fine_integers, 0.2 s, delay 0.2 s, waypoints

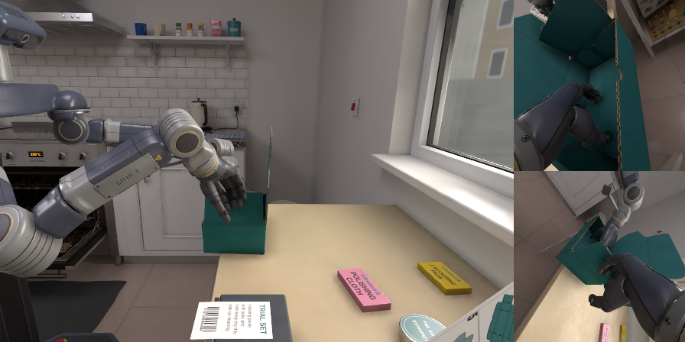R 615 -175 958, 38 -1 -93, 6 100 1, 52, tips 15 21 125, 21 85 125, 4 90 125, -13 73 121, -28 75 109. L 639 38 838, 17 6 -98, -41 91 -2, 67, tips 14 -6 124, 24 -87 125, 7 -89 125, -9 -40 64, -21 -39 58. Base. Camera 662 -822 1231, 3 96 -26, 100 -3 1
61494,-17480,95828,923,27521,-16,5157,1499,2104,12467,2080,8527,12526,435,8994,12531,-1275,7331,12121,-2781,7535,10938,63930,3758,83791,-6194,29007,297,6707,1441,-595,12422,2387,-8741,12493,670,-8863,12495,-948,-4049,6424,-2089,-3947,5819,0,0,0

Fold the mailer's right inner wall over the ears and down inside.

61720,-12970,96555,948,27523,78,3995,1484,2050,12468,2080,7327,12526,439,7580,12510,-1293,7380,12125,-2778,7585,10936,63948,4028,83049,-6215,29014,576,6786,1514,-611,12463,2348,-8783,12565,662,-8748,12504,-953,-4038,6366,-2142,-3945,5677,1,-20,3
